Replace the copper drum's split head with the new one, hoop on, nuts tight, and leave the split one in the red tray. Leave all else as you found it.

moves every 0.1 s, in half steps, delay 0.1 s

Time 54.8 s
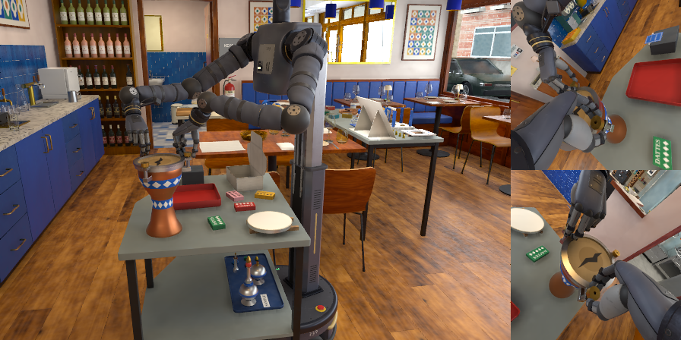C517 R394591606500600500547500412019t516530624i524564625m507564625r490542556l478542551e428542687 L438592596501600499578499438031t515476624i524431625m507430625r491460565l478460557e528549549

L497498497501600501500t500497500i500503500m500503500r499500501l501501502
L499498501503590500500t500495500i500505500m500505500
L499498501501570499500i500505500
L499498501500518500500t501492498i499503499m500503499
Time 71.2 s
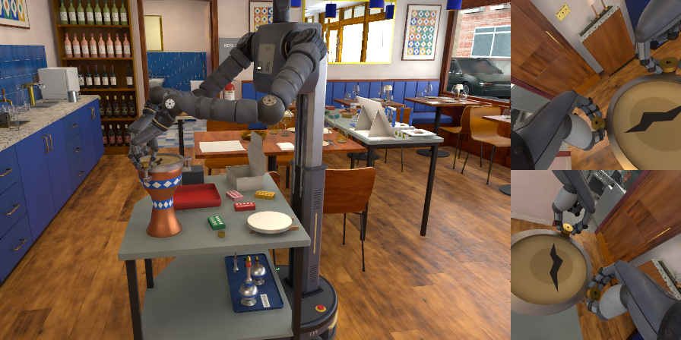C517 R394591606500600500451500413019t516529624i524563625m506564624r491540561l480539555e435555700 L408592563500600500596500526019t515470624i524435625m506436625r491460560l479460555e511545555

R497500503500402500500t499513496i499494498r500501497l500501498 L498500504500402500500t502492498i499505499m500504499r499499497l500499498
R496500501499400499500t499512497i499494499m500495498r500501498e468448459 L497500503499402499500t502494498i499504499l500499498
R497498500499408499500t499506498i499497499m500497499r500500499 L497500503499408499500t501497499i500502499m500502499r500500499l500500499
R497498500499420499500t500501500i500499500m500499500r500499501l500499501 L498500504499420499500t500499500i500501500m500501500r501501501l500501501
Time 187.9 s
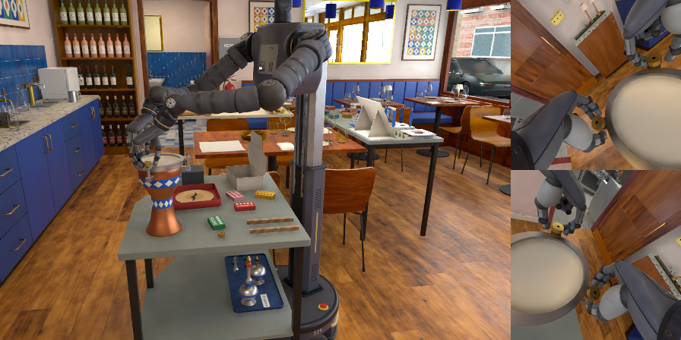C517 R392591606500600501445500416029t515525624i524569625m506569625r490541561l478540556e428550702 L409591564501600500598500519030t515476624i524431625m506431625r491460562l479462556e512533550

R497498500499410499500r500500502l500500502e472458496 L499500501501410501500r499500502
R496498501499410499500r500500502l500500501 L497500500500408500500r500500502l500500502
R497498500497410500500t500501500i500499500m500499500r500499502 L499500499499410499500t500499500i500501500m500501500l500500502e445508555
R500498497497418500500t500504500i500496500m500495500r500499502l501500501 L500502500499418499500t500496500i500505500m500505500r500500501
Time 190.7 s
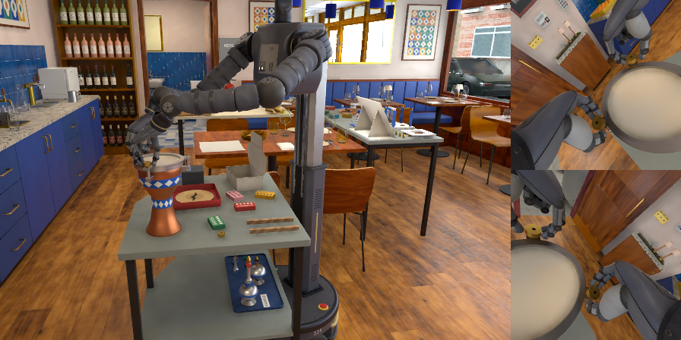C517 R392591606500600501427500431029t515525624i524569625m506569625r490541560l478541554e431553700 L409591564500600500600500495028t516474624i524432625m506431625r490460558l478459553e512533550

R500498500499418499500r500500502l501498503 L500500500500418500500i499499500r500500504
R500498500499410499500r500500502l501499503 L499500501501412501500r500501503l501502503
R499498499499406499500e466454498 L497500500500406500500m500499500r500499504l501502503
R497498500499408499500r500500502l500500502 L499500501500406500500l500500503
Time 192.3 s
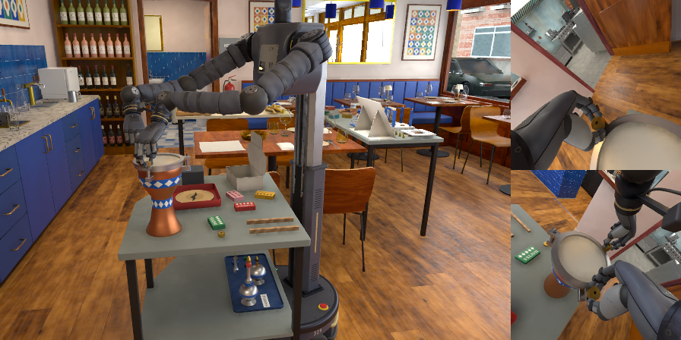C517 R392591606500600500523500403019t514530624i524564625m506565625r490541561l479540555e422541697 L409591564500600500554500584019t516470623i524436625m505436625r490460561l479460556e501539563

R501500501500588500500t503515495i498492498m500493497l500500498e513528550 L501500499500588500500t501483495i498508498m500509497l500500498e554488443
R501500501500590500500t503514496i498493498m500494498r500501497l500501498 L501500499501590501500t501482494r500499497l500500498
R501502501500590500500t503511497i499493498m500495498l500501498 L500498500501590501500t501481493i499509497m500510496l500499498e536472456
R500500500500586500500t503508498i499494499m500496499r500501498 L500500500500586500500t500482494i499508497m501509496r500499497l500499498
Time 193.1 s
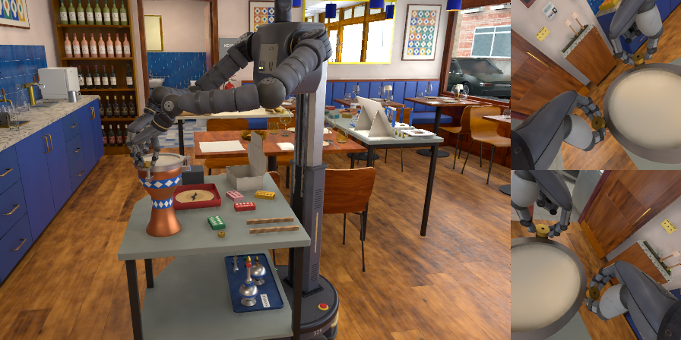C517 R392591606500600499416500445021t516529624i524565626m506566625r490542556l478542551e431552698 L409591564501600500598499478019t516470623i523435625m506436624r490458557l478459551e510531550

R500502500503572500500m500498499 L499500499501572501500t499485495
R501502499503570500500t500502499i499498499m500499499 L500500500500570500500t499492498i500504499m500504499
R500500500500566500500t499500500i500499500m500500501 L500500500500568500500t500499500i500501500m499500500r500501500
R501500501500536500500t500499500i500501500m500501500 L500500500500538500500t500501500i500498500m500499500
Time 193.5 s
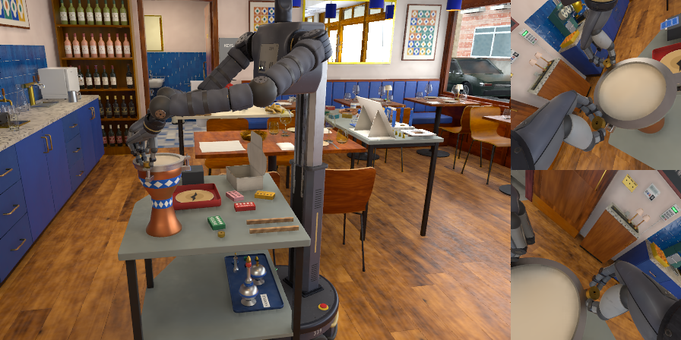C517 R392591606500600499400500494022t515529624i524565626m506566625r490542556l478542551e437555686 L409591564500600500574500433021t516471624i524435625m505436625r490458556l478458551e502530557

R501500501501486501500t500497500i500503500m500503500 L500500500500486500500t500502500i499497500m500497500
R501500501501446501500t501496500i500504500m500504500 L501500501499448499500t499502500e543502464
R501500501500428500500m500503500 L503500503500430500500i500499500
R501498501500424500500t500498500i500502500m500501500r500499502l500499502e467484562 L503500503500424500500e544514474
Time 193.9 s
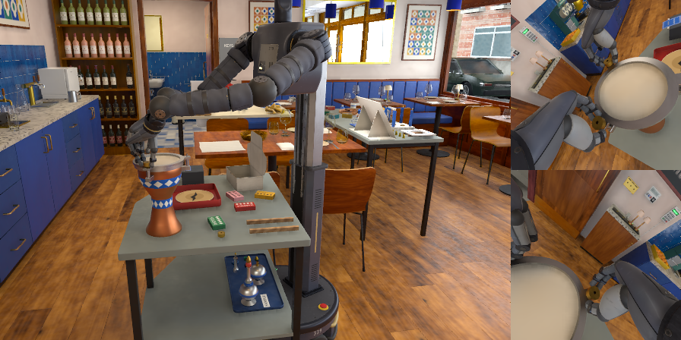C517 R392591606500600500404500473029t515525624i524569626m506570625r490542556l478542551e435555689 L409591564501600500586499450026t516473624i523432625m506433625r490459556l478458551e505530554

R499498501499422499500r500499504l501498503 L501500504500424500500t500502500m500498500r500502502l501502504e533524492
R497500500499424499500r500497505l501498505 L499500501501424501500r500502503
R497500500499424499500r500499506l500499503 L499498499501424501500r500501502
R500498500500420500500 L500500500500420500500t499501500i500499500m501499500r500499504l500501503
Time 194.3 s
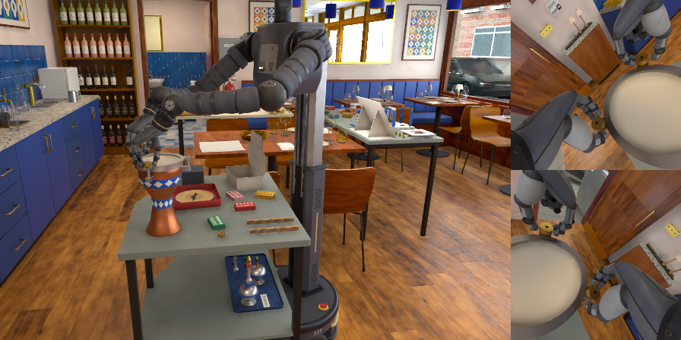C517 R392591606500600501433500426031t515524624i524570626m506570625r490540561l479540555e429551701 L409591564500600500600500503028t516475624i523432625m505431625r490460559l479460554e512534551

R500498500499414499500r500501503l500500502 L499498501500414500500r500500504l500500504
R499498499499412499500r500500502 L499500501500410500500r500501503l500500504
R497498500497410500500r500500502 L497500500500410500500i500499501r500500502l500500502
R497498500497410500500i500498500m500499500l501500503 L499502501499410499500t500501501r500499504l501500502e447510554
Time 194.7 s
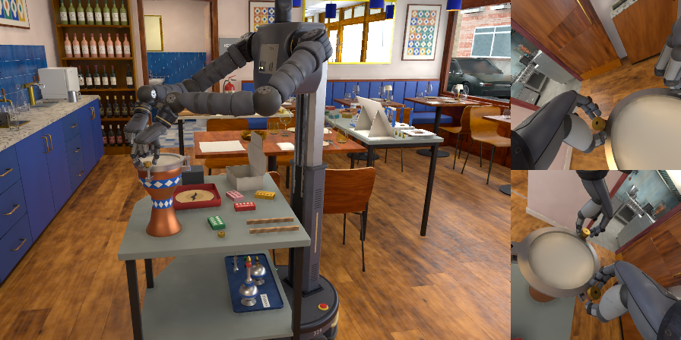C517 R392591606500600501498501400031t515524624i524570626m506570625r490540565l478539557e423543701 L409591564500600501574500568030t515476624i523431625m506430625r490461563l478461559e506539559

R497498500499418499500t500505500i500494500m500495500 L500500500499416499500t500497500i500504500m500504500
R500498497499428499500 L500500500499428499500i500506500
R501498499500466500500m500496500 L503500500499466499500t500495500m500504500
R503498500501518501500t500507498i499495498m500497498r500500499l500500499e498502521 L503500500500518500500t500495499i500502499r500500499l500500499
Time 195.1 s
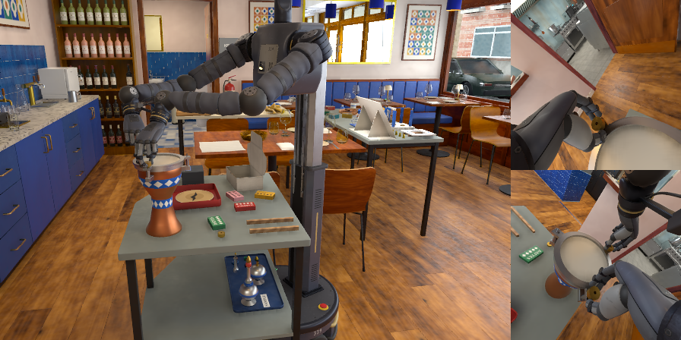C517 R392591605501600500543500410023t516528624i524565626m506566625r490540566l479539560e422538691 L409591564500600500535500594024t515473624i524435626m506434625r491460566l479461560e497540568

R503500503501558501500t501515495i498492497m500494497r500500497l500500497 L503500500500560500500t501483495i499507497m499507497r500500497l500500497
R503500503499580501500t501516495e517542557 L503500500500580500500t502474491i498511496m499511495e551492443
R503498500499588501500t502515495i498491497m500493497r500500497l501500497 L503500500500588500500t502476492r499500497l501500497
R500498500500590500500t503517495i499489497m500491497r500500497l501500498e525540531 L501498499500590500500t501475491i498513496m500512495r499500497l501500498
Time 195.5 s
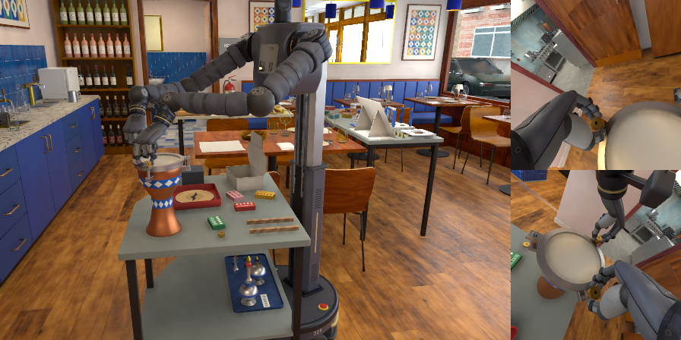C517 R392591606500600501492501400020t514531623i524565625m506566625r490540563l479539557e424544702 L409591564500600500577500564019t516470624i523436625m505435624r490460563l479461557e506539558

R500498500500590500500t504518494m499490496l501500498 L501498499500592500500t501476491l501500498
R501498499499588501500r500500497l500500498 L501500499500588500500t501478492i499512497m500511496r500500497l500500498e522464461
R501498499499582501500t503517495m500492497l500500498 L500500497500582500500t500481494i499510497m500509497l500500498
R500498500500576500500t502515495i498491497m500493498r499500497l500500498 L500500497500576500500t500484495i499509498r500499497l500500498
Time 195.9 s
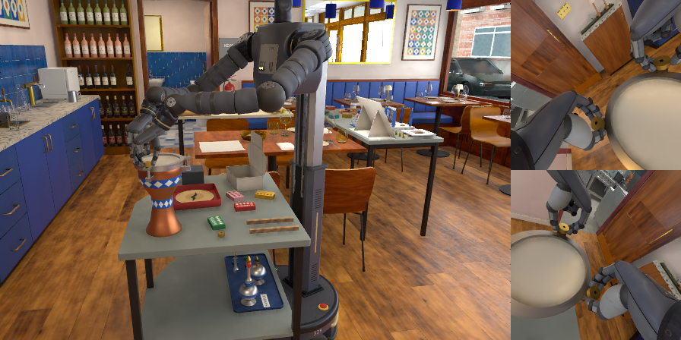C517 R392591606500600500435500424019t515531623i525565625m506565624r491540560l479540554e430552702 L409591564501600499600499506019t516470624i524437625m506435624r490460560l479460554e511533550

R500498500500574500500t502513496m500494498l500501498 L500500497500574500500t500486496i499507498m500506498r500499497l500499498
R501498499500574500500t502511496i498492497m500495498r500501498l500501498 L499500496500574500500t500489497i499505499m500505499l500499498
R500498500501574501500t502510497i498493498m500496498 L499500496501574501500t499491498i499504499m501504499r500499498
R500498500501570501500t501505499i499496499m500498499 L499500499501572501500t499495498i499502499m500502499r500499500
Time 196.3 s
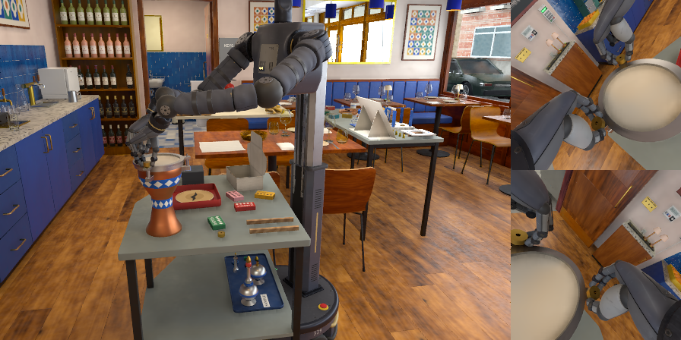C517 R392591606500600500405500470020t516530623i524565625m506565624r490541557l479541552e436556691 L409591564500600499589499453020t516470624i524436625m506435625r490459557l478459552e507531552

R500498500500566500500t500501500i501500500m500500501r500499501l500499501e517496441 L499500499500566500500t500499500i500501500m500500499r500500501l500501501
R500498500500534500500t499499500i500501500m500501500 Lt500501500i500499500m499499500
R500498500503484500500t500498500i500503500m500503500 L499498499500488500500t500502500i500498500m500497500
R500500500500448500500t500497500i500503500m500503500 L500498500500450500500t499503500i500497500m500496500
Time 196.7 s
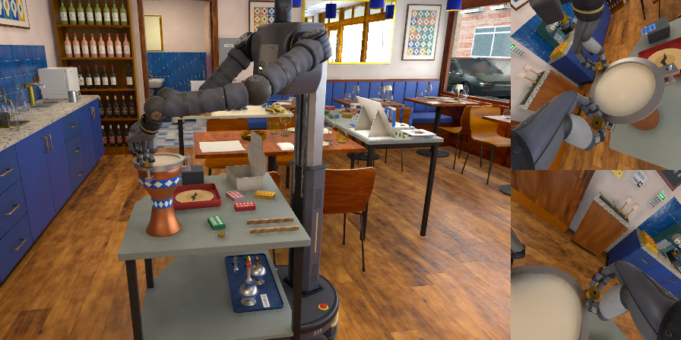C517 R392591606500600500400500491024t515528624i525566625m506567625r491540558l478540553e437556686 L409591564500600499576499435024t516473624i524434625m505433625r490459558l478460553e502530556

R501500501500432500500 L501500501500432500500m500498500
R501500501500428500500 L503500503501428501500i500498500
R500500503500428500500t500499500i499501500r500500502l501500502 L501500504501428501500t500501500
R499500501499428499500t500499500l500500503 L500500503501428501500t500501500r500500503l501500502
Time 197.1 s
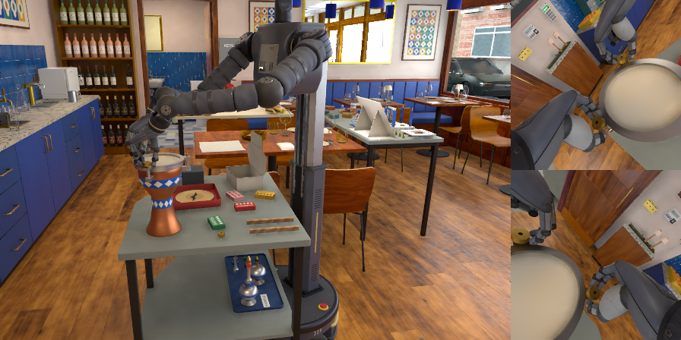C517 R392591606500600501417500444028t515526624i525569625m506569625r491540559l479540553e433554697 L410591564501600499598499480029t516475624i524431625m505431625r490459558l478460553e511531550

R500500500499426499500t500498500r499501504 L499498501501426501500t500501500m501499500r500500504
R499500501499422499500m501501500r500500504 L499500501500424500500r500501503l501500505
R500500500499416499500r500499503l500500502 L497498500500416500500r500500502
R500498500499410499500r500500502e466454504 L499498501500408500500r500500502l500500504
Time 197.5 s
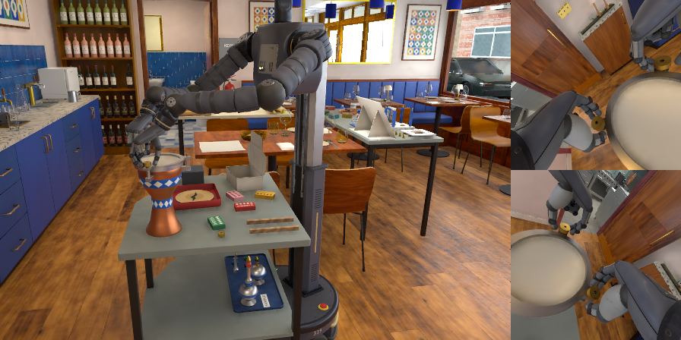C517 R392591606500600501461501408030t515524624i524569625m506569625r490540563l478540556e427548703 L409591564500600500593500536030t515475624i524431625m506430625r490460562l479461557e510534552

R499500501499408499500r500500502 L499500501500406500500r500500502l500500502
R494498500497410500500l501500502 L499500499500408500500r500500502
R499500499499416499500t500504500i500495500m500495500r500501502l501499502 L500502500500414500500t500496500i500505500m500504500r500500503
R500498497500426500500 L500500500499424499500
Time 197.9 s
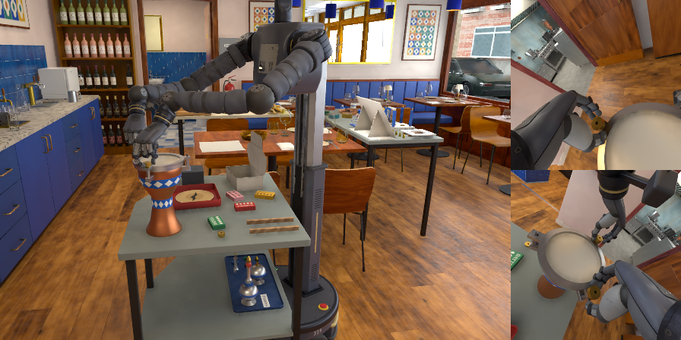C517 R392591606500600500526500403029t515525624i524569625m507569625r490540565l479539559e422541696 L409591564499600500551500586028t516475624i524432625m506431625r490459565l479461559e501538563

R501498499499456501500l500500501 L501500499499456499500m500504500
R501498501499508501500t500499500i499499500m499500500 L503500500499508499500m500501500
R503500503500552500500t500510497i499495498m499496498r500500499l500500499 L503500500500552500500t500490497i499504498m500504498r500500498l500500498e535496458
R503500503500576500500t502521493i498489496m499490495r500500497l500500497 L503500500501578499500t501484496i498507498m500505498r500500497
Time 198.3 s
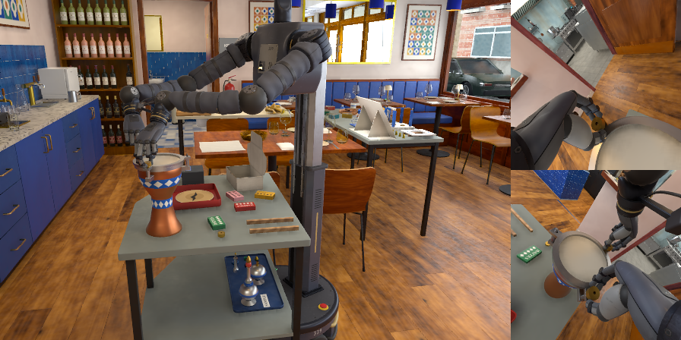C517 R392591606500600500527500404022t515528624i524565625m506566625r490541566l479539559e422541696 L409591564500600500550500586022t516472624i524436625m506434625r490459566l479461559e500538563

R501500501500586500500t503528489i498484495m500485494l501500497 L503498500501588499500t501484495m499506497l501500497
R500498500500590500500t504528489i498484495m500485494r500500497e515530538 L501498499500590500500t501483494i499509497m499508497r500500497
R501498499500590500500i497483494m500485494r500500497l501501498 L501498499500590500500t500482494i499510497m500509497r500500497l501499498e539476454
R500498500500588500500t503526490i497485495m499486494l501501498 L501498499500588500500t500481494i499510497m500509497l500500498e526464460
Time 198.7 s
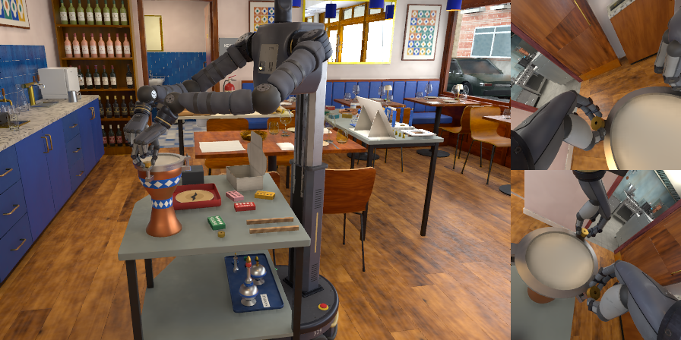C517 R392591606500600500463500407018t515531623i525564625m506564624r490540562l479539556e425547704 L409591564501600500592499538019t516470623i524436625m506434624r490460562l479460556e510535553

R500498500500580500500t503521493i497488497m499489496r500500497l500500498 L500500497501580501500r500500497l500500498
R500498500500576500500t502516495i498490497m500492497r500500497l500500498 L500500497501574501500t500482494l500500498
R500500500500574500500t501511497i499493498m501494498l500500498 L500498497500574500500t500485495i498508497m500507497r499500497l500499498
R500500500501572501500t500505499i499495499m501497499r500501497l500501498 L499498496500574500500t500486496i498507498l500499498
